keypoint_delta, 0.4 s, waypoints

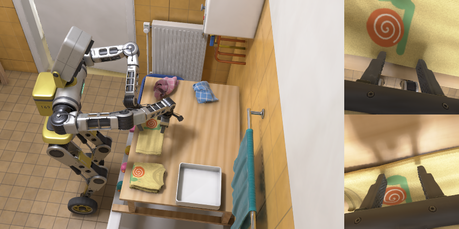R 13 1619 1199, -12 99 1, -11 0 -99, 54. L -109 1620 1212, 27 96 -3, -11 0 -99, 54. Base. Camera 2484, 3 78 62, 100 -4 0

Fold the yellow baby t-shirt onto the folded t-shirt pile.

R500526500500500500500500500 L500525500499499499499500499 B500500500
